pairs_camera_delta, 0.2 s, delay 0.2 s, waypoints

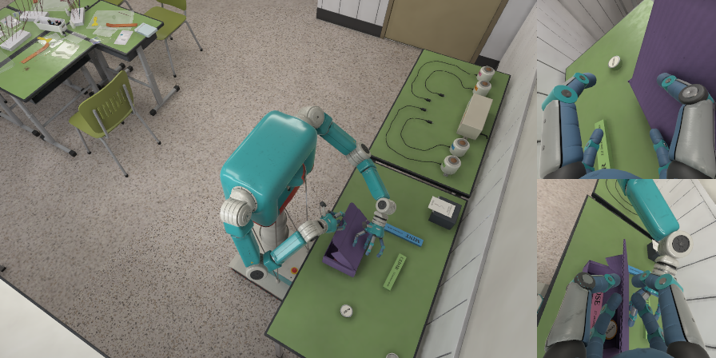R 317 173 1618, 72 -17 67, 58 68 -45, 24, tips 0 -20 122, 18 0 121, 0 18 121, -18 0 121. L 440 318 1655, -38 92 10, -91 -39 14, 100, tips 0 56 123, 56 0 123, 0 -57 123, -57 0 123. Base. Camera 2501, -4 -54 -84

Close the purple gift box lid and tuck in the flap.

R: position x=+14 y=+18 z=+23 rotation rx=-0.5 ry=+1.4 rz=-0.3 grip=-17 thumb thumb_x=+0 thumb_y=+3 thumb_z=+1 index index_x=-1 index_y=+0 index_z=+1 middle middle_x=+0 middle_y=+1 middle_z=+1 ring ring_x=-1 ring_y=+0 ring_z=+1 | L: position x=+0 y=+0 z=+0 rotation rx=-0.1 ry=+0.1 rz=-0.1 grip=+1 thumb thumb_x=+0 thumb_y=+1 thumb_z=+0 index index_x=+0 index_y=+0 index_z=+0 middle middle_x=+0 middle_y=+0 middle_z=+0 ring ring_x=+0 ring_y=+0 ring_z=+1 | base forward=+0 left=+0 turn_left=+0.0
